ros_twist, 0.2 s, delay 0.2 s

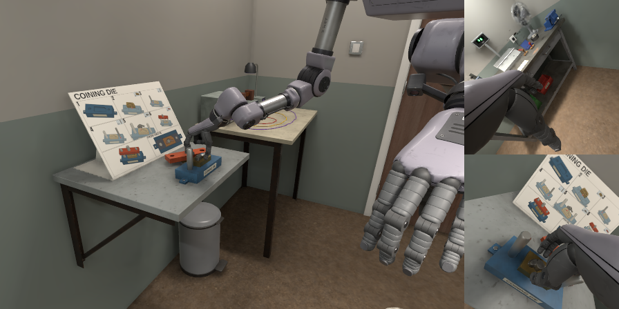R 435 -412 67, 3 -3 -100, 54 -84 4, 41, tips 15 19 124, 23 75 126, 5 75 125, -11 40 65, -27 38 59. L 550 274 233, 0 0 -100, -100 0 0, 96, tips 15 12 123, 26 -105 124, 5 -106 125, -16 -106 122, -40 -102 103. Base. Camera 871 368 417, -56 -75 -36, -81 58 4

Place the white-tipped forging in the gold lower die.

right_twist: {linear: {x: -0.005, y: -0.004, z: -0.001}, angular: {x: 0.10, y: 0.07, z: -0.04}}
right_gripper: {position: 0.029}
right_thumb: {thumb_x: 0.000, thumb_y: 0.007, thumb_z: 0.000}
right_index: {index_x: -0.003, index_y: -0.017, index_z: 0.000}
right_middle: {middle_x: 0.000, middle_y: -0.013, middle_z: 0.000}
right_ring: {ring_x: 0.000, ring_y: 0.000, ring_z: 0.000}
right_little: {little_x: 0.000, little_y: 0.000, little_z: 0.000}
left_twist: {linear: {x: 0.000, y: 0.000, z: 0.000}, angular: {x: 0.00, y: 0.00, z: 0.00}}
left_gripper: {position: 0.096}
left_thumb: {thumb_x: 0.000, thumb_y: 0.000, thumb_z: 0.000}
left_index: {index_x: 0.000, index_y: 0.000, index_z: 0.000}
left_middle: {middle_x: 0.000, middle_y: 0.000, middle_z: 0.000}
left_ring: {ring_x: 0.000, ring_y: 0.000, ring_z: 0.000}
left_little: {little_x: 0.000, little_y: 0.000, little_z: 0.000}
cmd_vel: {linear: {x: 0.000, y: 0.000}, angular: {z: 0.00}}
